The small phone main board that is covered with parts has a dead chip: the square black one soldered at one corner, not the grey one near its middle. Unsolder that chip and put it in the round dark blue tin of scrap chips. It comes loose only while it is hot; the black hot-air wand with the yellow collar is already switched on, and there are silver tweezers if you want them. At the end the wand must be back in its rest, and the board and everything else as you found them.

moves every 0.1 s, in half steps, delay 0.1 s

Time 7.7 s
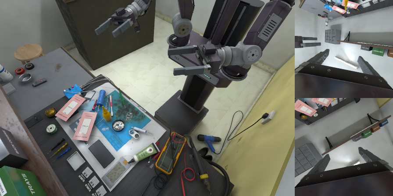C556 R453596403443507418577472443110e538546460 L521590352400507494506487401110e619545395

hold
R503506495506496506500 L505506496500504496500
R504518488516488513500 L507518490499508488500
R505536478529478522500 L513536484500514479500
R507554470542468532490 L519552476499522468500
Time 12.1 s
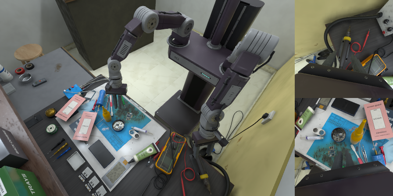C556 R458691363498593463400500507013e500588420 L567686293507593464402500480056e585571349

L500552491
L499558488
L501552489
L503540490
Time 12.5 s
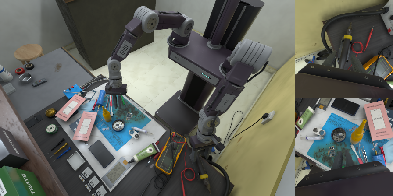C556 R458691363498593463400500507013e500588420 L567696292508593464402500480056e582579344

L503530490
L503526490
L501516494
hold
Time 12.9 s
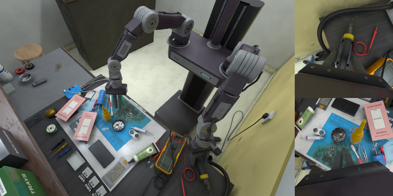C556 R458691363498593463400500507013e500588420 L567703289508593464402500480056e581585341

hold
hold
hold
L502498501500500500460
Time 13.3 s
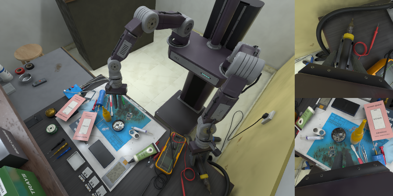C556 R458691363498593463400500507013e500588420 L567704289507593464402500480056e581586341

L502498501500500500460
L502498501500500500460
L501500503500500500472
hold
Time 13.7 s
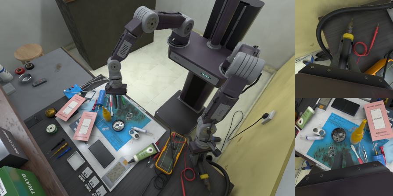C556 R458691363498593463400500507013e500588420 L567704289508593464402500480028e581586340

hold
hold
hold
L501482503
L501464503
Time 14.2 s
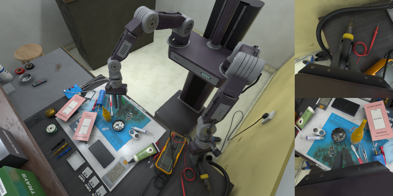C556 R458691363498593463400500507013e500588420 L567704289507593464402500480028e581586340

L502444501
L503432504500502500500
L497416510501504498500
L489408521504510497500
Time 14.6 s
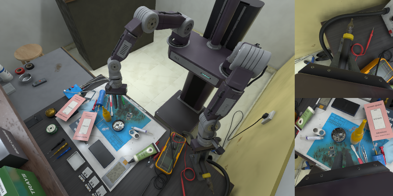C556 R458691363498593463400500507013e500588420 L567695289507593464402500481028e583579344

L472422548507524495500
L454446573512540490500
R501498503 L444468588516548488500
L438480594517550489500
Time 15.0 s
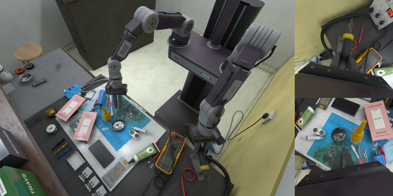C556 R459691363498593463400500507013e500588420 L561679297505594466400504497028e585567353

L439486597519552490500
L441486598520552488500
L441490598520552488500
L439492597519552490500
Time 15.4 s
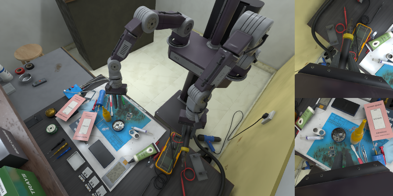C556 R458691363498593463400500507013e500588420 L549676317503597477407511534028e581564362

L442496596519552490500
L442498596518550487500
L442502596518550487500
L442504596519550490500
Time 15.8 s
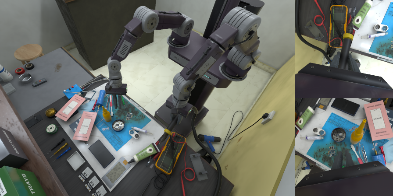C556 R458691363498593463400500507013e500588420 L536676336504599487427512567028e574565369

L444508597519552490500
L445508595517550489500
L447510590517548489500
L452512581516542491500
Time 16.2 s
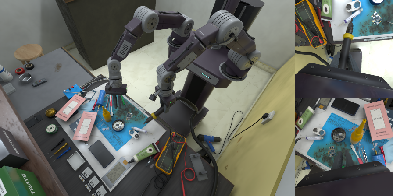C556 R458691363498593463400500507013e500588420 L524678355510599497458507590028e565571375

L460516558513530493500
L468518535506518497500
L473524517504510497500
L477526506503504499500
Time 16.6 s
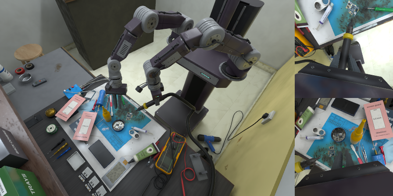C556 R458691364498593463400500507013e500588420 L514681368515599502481501598028e557581379

L479526498
L483522498
L491514500
hold
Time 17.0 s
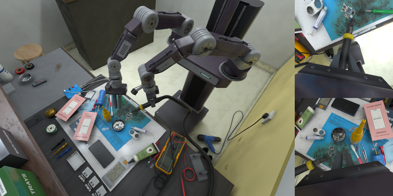C556 R458691363498593463400500507013e500588420 L509687368516599503483500598028e553589379

hold
hold
hold
hold
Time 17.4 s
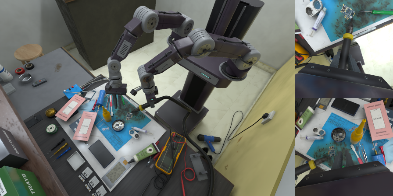C556 R458691363498593463400500507013e500588420 L509688368515599503483500598028e553590379

hold
hold
hold
L504496500
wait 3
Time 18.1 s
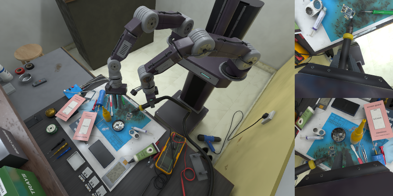C556 R458691363498593463400500507013e500588420 L509688368515599503483500598028e553589379

L503492499
L501490498
hold
hold
hold
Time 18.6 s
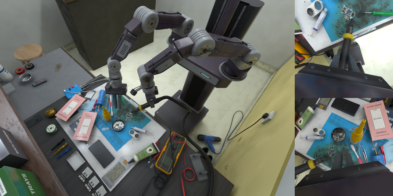C556 R458691363498593463400500507013e500588420 L509688368515599503483500598028e553589379

hold
hold
hold
hold
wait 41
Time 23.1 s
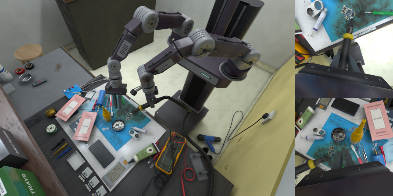C556 R458691363498593463400500507013e500588420 L509688368515599503483500598028e553589379

hold
hold
hold
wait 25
L511480501
